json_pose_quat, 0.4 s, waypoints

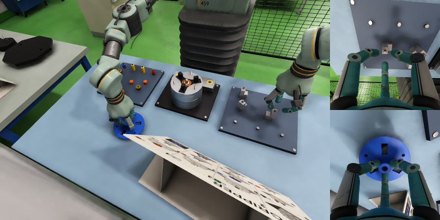R 675 -174 22, 0 0 -100, -49 87 0, 24, tips 0 -21 146, 17 10 146, -17 9 146. L 452 333 83, 0 0 -100, 54 -84 0, 31, tips 0 24 146, 21 -12 146, -20 -12 146. Base. Camera 937 171 590, -52 -32 -79, -41 91 -10
{"right": {"position": [0.675, -0.174, 0.022], "rotation": [0.001, 0.254, -0.967, 0.001], "gripper": 0.024, "thumb": [0.000, -0.021, 0.146], "index": [0.017, 0.010, 0.146], "middle": [-0.017, 0.009, 0.146]}, "left": {"position": [0.452, 0.333, 0.083], "rotation": [0.002, 0.960, 0.282, 0.000], "gripper": 0.031, "thumb": [0.000, 0.024, 0.146], "index": [0.021, -0.012, 0.146], "middle": [-0.020, -0.012, 0.146]}, "base": [0.000, 0.000, 0.000]}

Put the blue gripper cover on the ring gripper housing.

{"right": {"position": [0.668, -0.169, 0.088], "gripper": 0.009, "thumb": [0.000, -0.008, 0.140], "index": [0.000, 0.000, 0.137], "middle": [-0.001, 0.000, 0.137]}, "left": {"position": [0.451, 0.333, 0.083], "gripper": 0.032, "index": [0.020, -0.012, 0.146]}}
